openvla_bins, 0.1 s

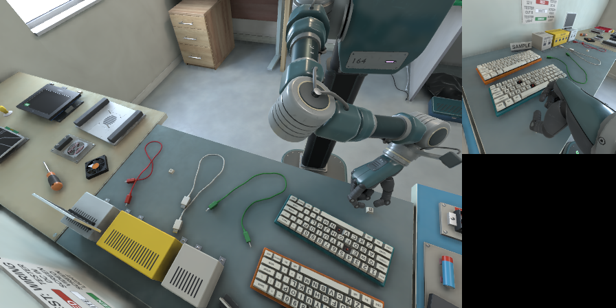R 359 140 564, 12 91 39, -99 11 4, 11, tips 18 28 106, 17 65 107, 7 43 74, -10 40 66, -21 39 59. Base. Camera 629, -12 -58 -80

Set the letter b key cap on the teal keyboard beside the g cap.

135 125 132 130 137 139 29 128 128 128 128 128 128 128 128 128 128 128 128 128 128 128 128 128 128
